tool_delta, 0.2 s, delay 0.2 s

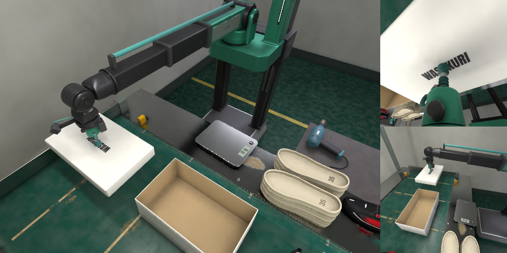R -305 598 508, 0 100 0, -56 0 83, 0. Camera 1547, 0 71 70, 100 0 0

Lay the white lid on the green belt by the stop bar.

R519542582500500500500
